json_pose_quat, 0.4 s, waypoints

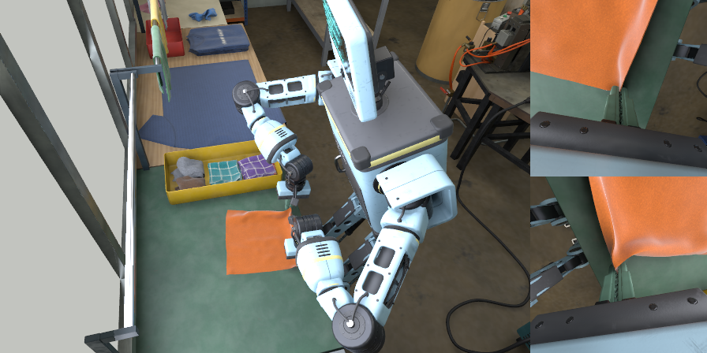R 272 -38 32, 9 0 -100, 99 -4 9, 2. L 288 186 29, 2 -1 -100, -100 4 -2, 2. Base. Camera 522 714 1086, -14 -65 -75, -98 19 2
{"right": {"position": [0.272, -0.038, 0.032], "rotation": [0.032, 0.720, 0.693, 0.035], "gripper": 0.002}, "left": {"position": [0.288, 0.186, 0.029], "rotation": [0.003, -0.693, 0.721, -0.010], "gripper": 0.002}, "base": [0.000, 0.000, 0.000]}

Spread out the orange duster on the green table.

{"right": {"position": [0.268, -0.037, 0.024], "rotation": [0.024, 0.727, 0.686, 0.030], "gripper": 0.000}, "left": {"position": [0.283, 0.187, 0.025], "rotation": [-0.002, -0.688, 0.726, -0.004]}}
